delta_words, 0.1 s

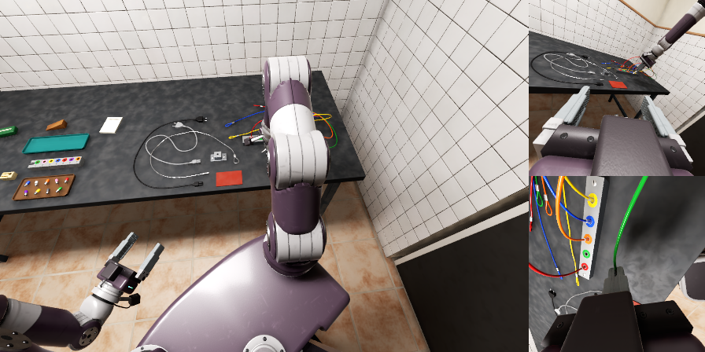R 18 712 601, -6 93 36, 52 33 -78, 2. L -343 650 185, 38 7 92, 91 -19 -36, 94. Camera 810, 0 84 54, 100 0 0

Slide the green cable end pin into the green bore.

R left 6 up 6 away 20 tipaway 5 ccw 6 tipright 7 close 2 L right 0 tipaway 0
